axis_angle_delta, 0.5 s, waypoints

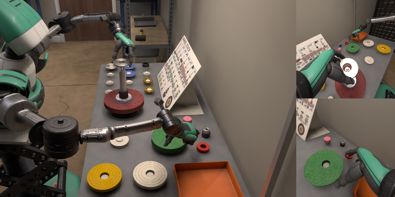R 671 -286 862, -7 34 -94, 98 20 0, 96, tips 15 -12 123, 24 105 124, 6 106 125, -10 40 66, -21 39 60. L 503 85 1046, -29 -38 -88, -79 61 0, 51, tips 16 -1 126, 16 -90 126, 7 -45 63, -10 -43 56, -22 -42 51. Base. Camera 371 -1066 1574, 18 83 -53, 98 -21 0

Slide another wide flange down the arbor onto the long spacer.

right position: 0.0 0.0 -0.1; rotation: 0.59 0.25 -0.77 0.2; thumb: 0.1 0.0 0.0; index: 0.0 0.0 0.0; middle: 0.0 0.0 0.0; ring: 0.0 0.0 0.0; little: 0.0 0.0 0.0
left position: 0.1 0.1 -3.2; gripper: 3.5; thumb: 0.0 -1.8 0.1; index: 0.1 2.0 -0.1; middle: 0.0 0.0 0.0; ring: 0.0 0.0 0.0; little: 0.0 0.0 0.0
base: 0.0 0.0 0.0
